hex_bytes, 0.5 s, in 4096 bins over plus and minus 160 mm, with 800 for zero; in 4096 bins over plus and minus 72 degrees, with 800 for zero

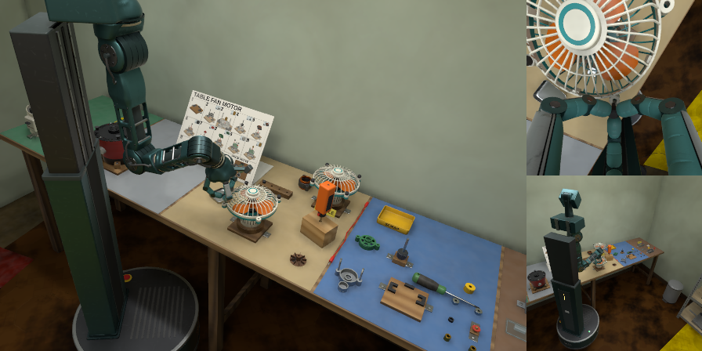R -71 800 1033, 12 99 3, -57 9 -82, 9, tips 0 -13 136, 10 6 137, -11 6 136. Base. Camera 1747, 4 56 83, 100 -7 0

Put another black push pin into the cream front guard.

80880D839800800800FFF800800800800800800800800800800800800
